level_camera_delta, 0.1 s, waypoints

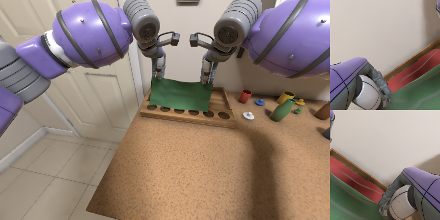R 152 220 412, 0 100 2, 18 -2 98, 0, tips 15 44 123, 21 55 126, 4 54 124, -12 51 122. L -21 219 444, 0 100 2, -18 2 -98, 0, tips 15 -44 122, 21 -57 124, 4 -56 124, -12 -53 122. Base. Head 8 42. Camera 361, 0 67 74, 100 0 0

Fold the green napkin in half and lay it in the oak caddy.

R505506533498502500500t502508497i500491497m500498499r500501500 L505507533498499500501t501495498i500506498m500500500r500499500 E499503
